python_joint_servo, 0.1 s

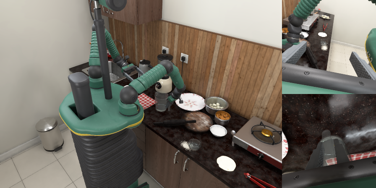R joints 0 68 4 79 36 39 59, 555 -63 939, -2 42 -91, -100 -5 0, 26. L joints 50 31 26 136 59 69 21, 350 80 1228, 8 -95 -29, -100 -8 0, 110. Torso joints 835. Base. Camera -501 -1027 2016, 51 65 -56, 78 -63 -2
right.servo_j([-0.002, 1.187, 0.064, 1.385, 0.630, 0.679, 1.031])
right.gripper.move(0.026)
left.servo_j([0.872, 0.533, 0.449, 2.376, 1.025, 1.205, 0.366])
left.gripper.move(0.110)
torso.move(0.835)
base.move(0.000, 0.000, 0.000)

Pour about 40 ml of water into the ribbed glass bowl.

right.servo_j([0.002, 1.185, 0.068, 1.393, 0.633, 0.671, 1.024])
right.gripper.move(0.000)
